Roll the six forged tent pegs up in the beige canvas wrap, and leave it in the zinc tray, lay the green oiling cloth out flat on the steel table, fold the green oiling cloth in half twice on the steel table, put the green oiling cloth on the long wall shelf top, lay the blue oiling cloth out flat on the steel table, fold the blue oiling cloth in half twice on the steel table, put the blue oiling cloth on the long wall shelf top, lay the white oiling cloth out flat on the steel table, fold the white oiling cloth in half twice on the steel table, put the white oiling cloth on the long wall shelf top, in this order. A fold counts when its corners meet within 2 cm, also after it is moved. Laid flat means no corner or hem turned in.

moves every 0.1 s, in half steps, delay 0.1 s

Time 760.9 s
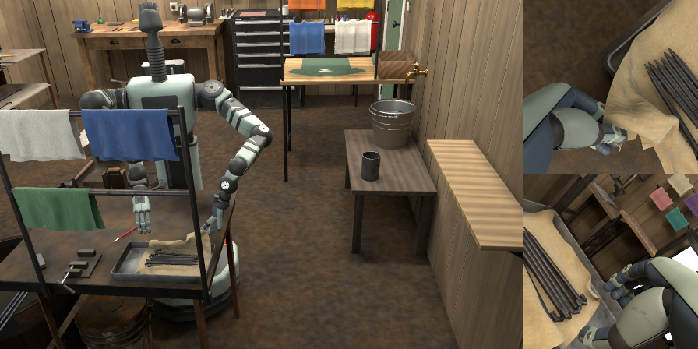C528 R392723574509595470519469407046t513510604i517569606m504569605r490569602e347627627 L435736583411540477455413520000t512461605i519456606m503462605r489462602e492677658

L516504505
L514502504t505468483m502507496
Lt504476488i497517492m501504497r500498500
L504498502t502493496i498506497m501498499r500494500
Lt501505499i499498499m501492501r500493499
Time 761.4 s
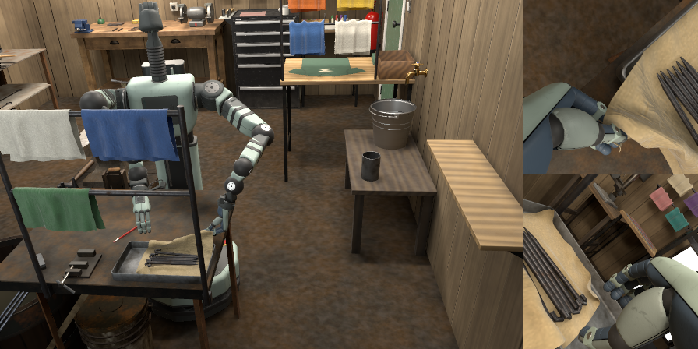C528 R392723574509595470519469407046t513510604i517569606m504569605r490569602e347627627 L439737583411540478455413520000t512461605i519456606m502461604r489461602e493677659

L498498501t501508500i499497499m501492501r500493500
Lt501509500m501493501
Lt500507501i499499499m501494501
Lt500502501m500497501
Lt500502500i500498500m500498500r500498500
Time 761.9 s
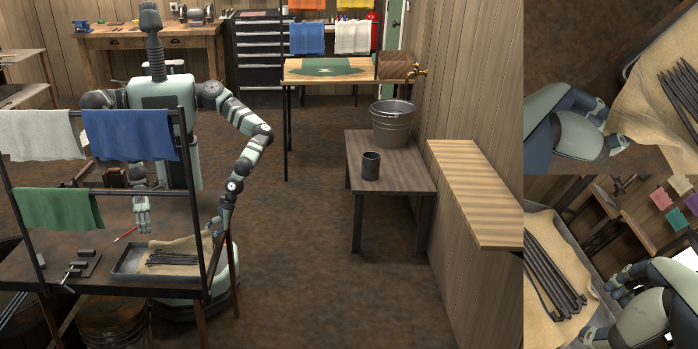C528 R392723574509595470519469407046t513510604i517569606m504569605r490569602e347627627 L439737583411540478455413520004t513469604i518453605m504452605r489453602e493677659

hold
Li500498501r500497500
Lt500502500i500497500m500498500r500497500
L499496503t500502500r500497500
Lt500504500i500497500m500497500r500496500
L499494503t500502500r500498500
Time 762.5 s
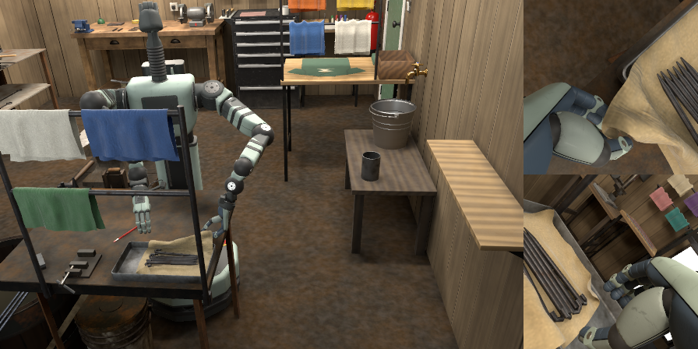C528 R392723574509595470519469407046t513510604i517569606m504569605r490569602e347627627 L439737583411540478455413520011t513472604i517449605m504449605r489448602e493677659

L500494504t500504500i500496500m500496500r500496500
L506494506t500502500i500498500m500498500r500498500
L521492513t500504500i500496500m500496500r500496500
L537490520t500502500i500498500m500498500r500498500
L541490523t500505500i500496500m500496500r500496500
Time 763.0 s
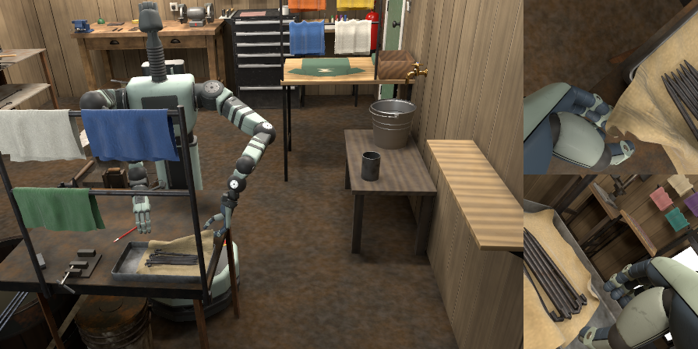C528 R392723574509595470519469407046t513510604i517569606m504569605r490569602e347627627 L444736585411540477455413520022t512477604i517444605m504443605r489443602e496675662

L531488519500502500500t500502500i500498500m500499500r500499500
L515486510492512493500t500503500i500497500m500497500r500497500
L503482501482520485500e504496502
L497480499480524481500t500502500i500498500
L496478498480524481500t500502500m500498500r500499500
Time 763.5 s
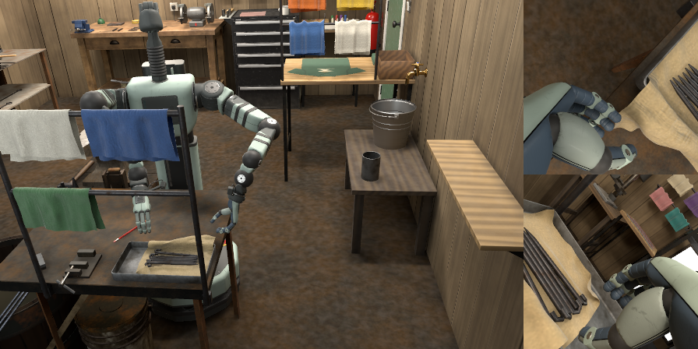C528 R392723574509595470519469407046t513510604i517569606m504569605r490569602e347627627 L448732587413546484451419534029t512481604i518440605m504440605r489439602e500673665

L496474498478524481500m500499500
L495472496478524481500i500499500m500499500r500499500
L495472496478524482500
L495472496478524482500t500501500i500499500m500499500r500499500
L495474496479524480500
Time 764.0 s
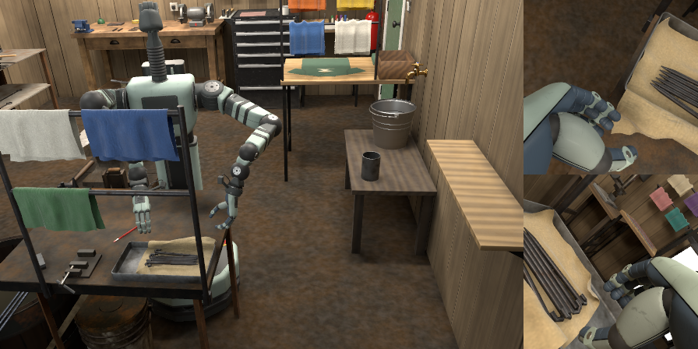C528 R392723574509595470519469407046t513510604i517569606m504569605r490569602e347627627 L448726586418557491449436557031t512482604i518439605m504439605r489438602e501670666

L494474494479524480500t501502500i500499500m500499500r500499500
L493476495478526482500
L494478494478526482500i500499500m500499500r500499500
L494482494478524482500
L493486495478524482500e500502500
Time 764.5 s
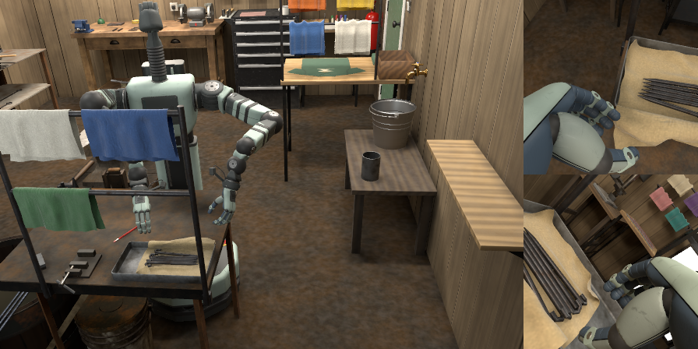C528 R392723574509595470519469407046t513510604i517569606m504569605r490569602e347627627 L447721585428570497455458579034t513484604i518437605m504437605r489437602e502667666

L492488493478524481500e496506498
L492490493479524480500
L489492493478524482500
L488492491478524482500
L488494491478524482500
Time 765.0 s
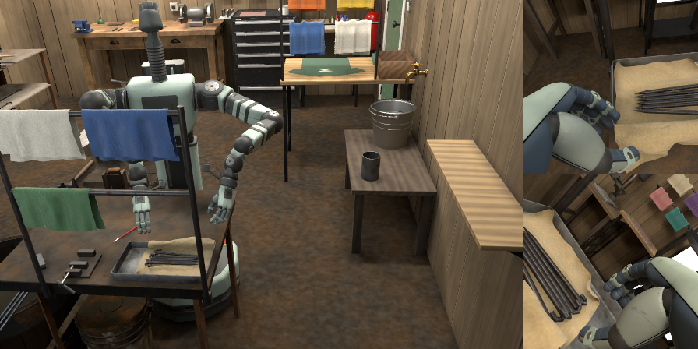C528 R392723574509595470519469407046t513510604i517569606m504569605r490569602e347627627 L446719582441580496470482594035t513484604i518437605m504437605r489437602e503667666

L487492489478524481500
L484494488478524481500
L483494487480524481500
L483494487480524481500
L483494487478524481500
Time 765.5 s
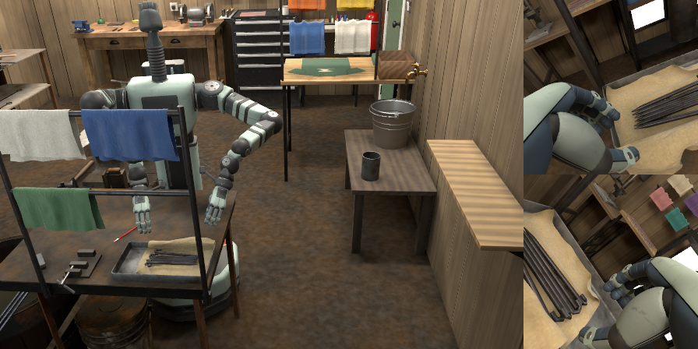C528 R392723574509595470519469407046t513510604i517569606m504569605r490569602e347627627 L442718578455589491493507600035t513484604i518437605m504437605r489437602e502667665

L482494485478524481500
L479496484478526482500
L478496482478526482500
L478496482478524482500e489510488
L478496482478524481500e485514486
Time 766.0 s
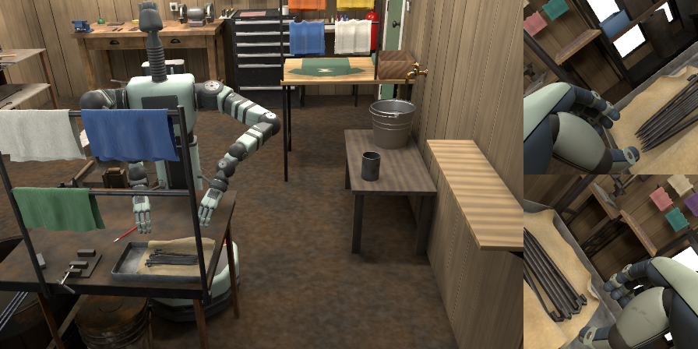C528 R392723574509595470519469407046t513510604i517569606m504569605r490569602e347627627 L438717573468593481518526595035t513484604i518437605m504437605r489437602e500668662

L478498482478524481500
L479498484481522483500
L482498485485518486500
L487498489488514491500
L491498496492508493500
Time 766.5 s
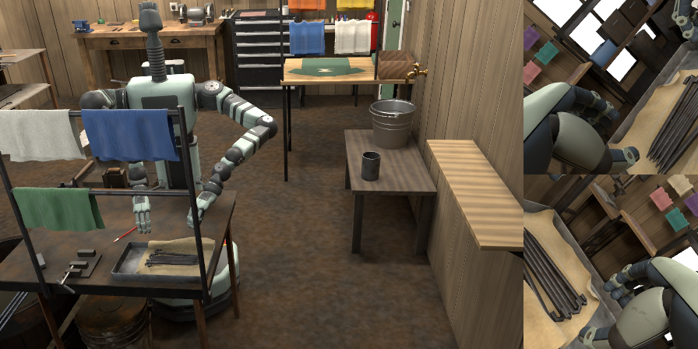C528 R392723574509595470519469407046t513510604i517569606m504569605r490569602e347627627 L434717568476593471538536585035t513484604i518437605m504437605r489437602e497669659

hold
hold
L498498501
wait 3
R498496501e497504502 Le498506497
Re493506504 Le501512497
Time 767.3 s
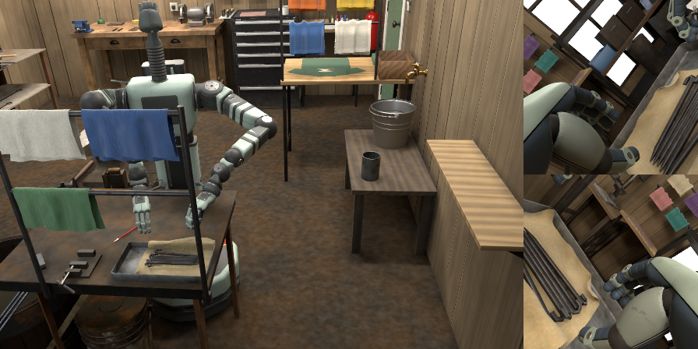C528 R392723574509595470519469407046t513510604i517569606m504569605r490569602e347627627 L433717568477592469541537583035t513484604i518437605m504437605r489437602e497669659

Re492508507 L498496501e501514497
R498498504502500499500e492508507 L498494501e502516496
Re493510508 Le502520496
R498496501e493512511 Le502522495
Re493512511 Le502522495
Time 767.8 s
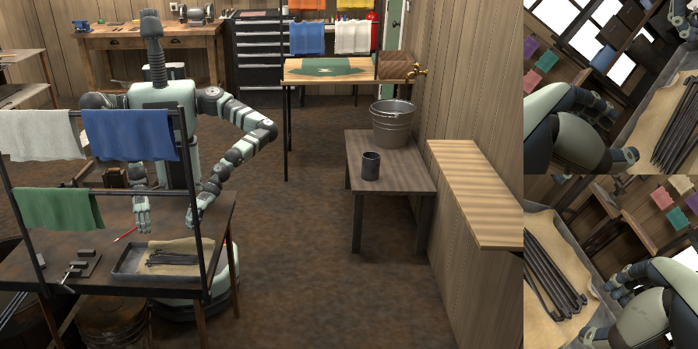C528 R392723574510595471519469407046t513510604i517569606m504569605r490569602e345628629 L433717568477592469541538583035t513484604i518437605m504437605r489437602e497673659

Re493514511 Le500522496
Re493516511 Le500522496
Re491516512 Le499522494
R499500503e493516511 Le499522494
Re494516510 L498498501e497518495
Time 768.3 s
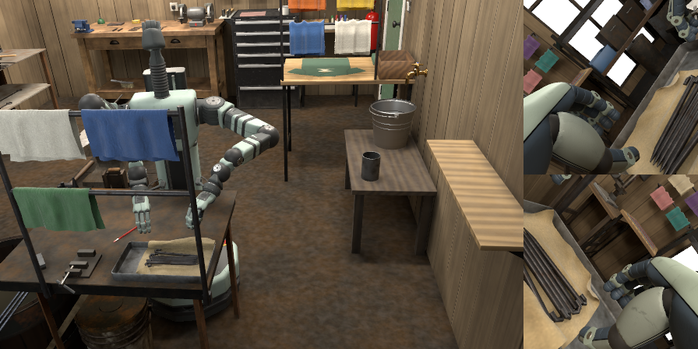C528 R392723574510595471519469407046t513510604i517569606m504569605r490569602e343631632 L433717568477592469541537583035t513484604i518437605m504437605r489437602e498679658

Re495514507 Le497516495
Re496510505 Le497512495
R497500502e498510504 Le498510497
Re500508500
hold
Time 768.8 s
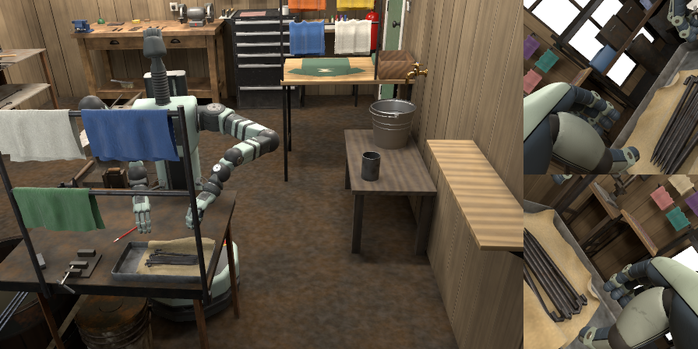C528 R392723574510595471519469407046t513510604i517569606m504569605r490569602e341634635 L433717568477592469541538583035t513484604i518437605m504437605r489437602e498682658

hold
hold
hold
R498500497m500499500 L498500501
R496500489498500501500t500501500i500499500r500499500 L497500499
R493502479497500499500t500505500i500498500m500499500 L496500498
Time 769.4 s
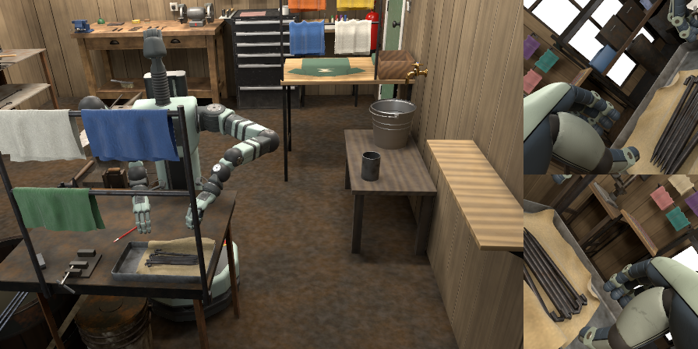C528 R392723573510595471519469407046t513510604i517569606m504568605r490569602e341634635 L433717568477592469541538583035t513484604i518437605m504437605r489437602e498682657

R489504469496498500500t500501500i500499500m500499500r500499500 L498500497
R487508461495496498500t500503500i500498500m500499500r500498500 L497500495
R487510457493496499500t499500500m500498500 L496502493
R487510457493498499500t500503500i500498500m500499500 L498502492500502500500
R491510459493498499500t500508499i500495499m500498499r500498500 L498502492
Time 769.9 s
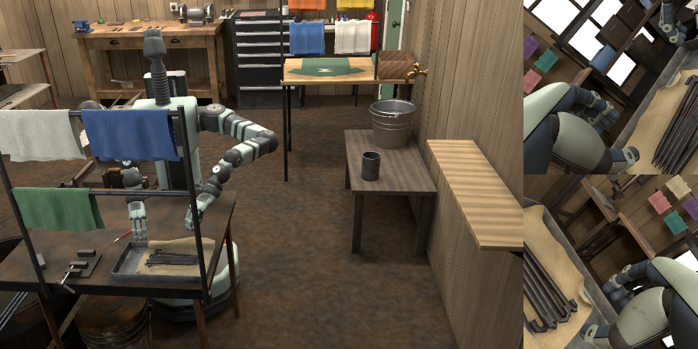C528 R389725563510594466521465409041t513513604i517566606m504566605r490567602e340639632 L433718566477593469541537583035t513484604i518437605m504437605r489437602e497683656

R491512464495496498500t500501500i500498500m500499500 L498502492
R492514465495496498500m500499500 L497502490
R491514468493498499500m500499500r500499500 L497502490
R493516472493498499500t500499500i500499500m500499500r500498500 L497504490
R496516477493496499500t500502500i500498500 L497504490
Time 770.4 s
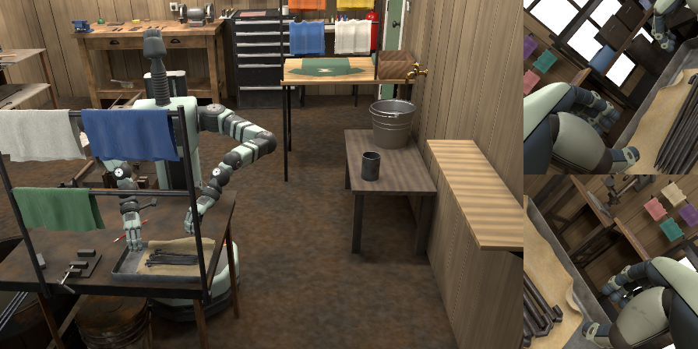C528 R387729553511592462523460411037t513515604i517564606m504565605r490565602e339645628 L433719563477593470541537583035t513484604i518437605m504437605r489437602e495683654

R495516480494496501500t501508499i500495499m500499500r500498500 L497504490
R496518484496498500500t500501500i500499500m500498500 L497504490
R497518486497498499500t500504500i500497500r500499500 L497504490
R499524489497498499500t499497500i500501500m500498500 L496504489
R501528490t500499500r500499500 L495506487
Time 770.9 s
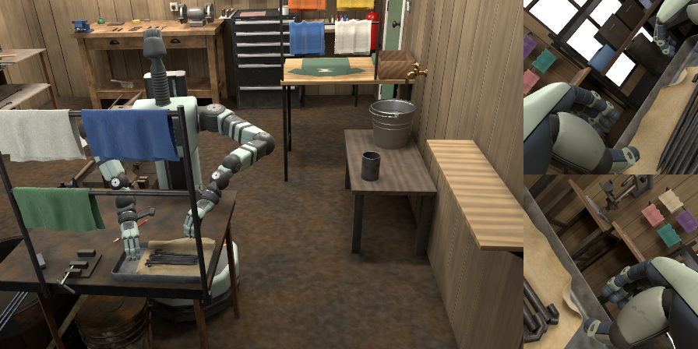C528 R387734548512590458526457414030t513519604i517560605m504563605r490563602e340652626 L432720560477593470542537583035t513484604i518437605m504437605r489437602e493683652

R502530492m500499500 L494506485
R502528492i500499500r500499500 L493506488
R502520495t500502500r500498500 L494506490
R502510495t501509499i500495500m500498500r500497500 L497504490
R503502494t500501500i500498500 L495502491
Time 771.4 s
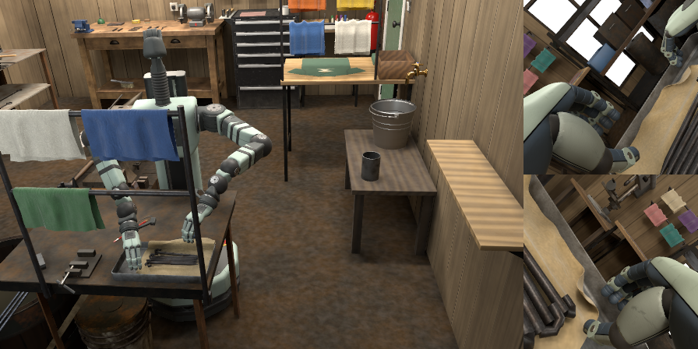C528 R387741545512590458526456414030t513518604i517560605m504562605r490561602e342657625 L431722556477593470541537583035t513484604i518437605m504437605r489437602e491684650

R505500493t500503500i500498500r500497500 L494502494
R505500493t500511497i500493498m500496499 L495502496
R503500494t499500500i500498500m500498500r500498500 L497502495
R503498494t500498500m500500501r500498500 L497502495
R503498494t500503500i500498500m500499500r500497500 L496502498
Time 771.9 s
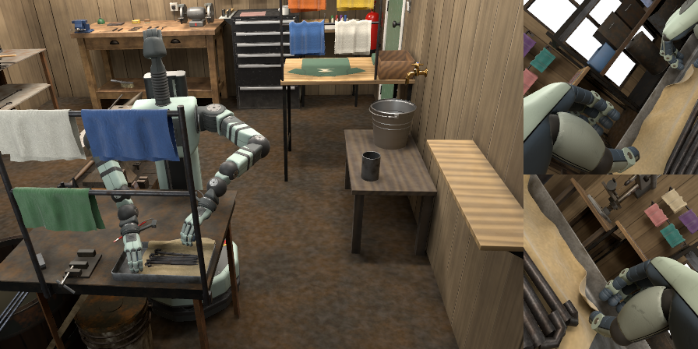C528 R389742543512590458526456414015t513528603i517554604m504558604r490557602e344660624 L430723554477593470541537583035t513484604i518437605m504437605r489437602e489684648

R502496496t500497501i500501500m500499500r500499500 L496502498
R501494497t500500501i500498500m500496500r500498500 L498504497
R501492497t500499501m500496500 L498504497
R501492497t500504500m500499500r500496500 L499504498
Rt500499500i500501500m500499500r500499500
